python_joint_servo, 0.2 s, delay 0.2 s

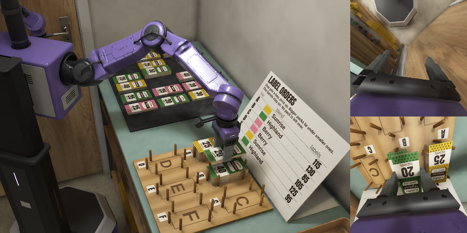R joints 151 52 -110 72 71 -87 -47, -29 -772 962, 0 1 -100, 79 61 0, 57. L joints 168 16 31 141 -19 -48 51, 310 130 935, 0 0 -100, 26 97 0, 94. Torso joints 692. Base. Camera -955 -916 1831, 75 25 -62, 32 -95 0
right.servo_j([2.634, 0.904, -1.921, 1.264, 1.246, -1.519, -0.813])
right.gripper.move(0.057)
left.servo_j([2.928, 0.287, 0.537, 2.455, -0.326, -0.842, 0.888])
left.gripper.move(0.094)
torso.move(0.692)
base.move(0.000, 0.000, 0.000)

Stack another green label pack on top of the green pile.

right.servo_j([2.688, 0.994, -1.985, 1.165, 1.264, -1.525, -0.820])
right.gripper.move(0.047)
left.servo_j([2.929, 0.286, 0.538, 2.455, -0.326, -0.841, 0.889])
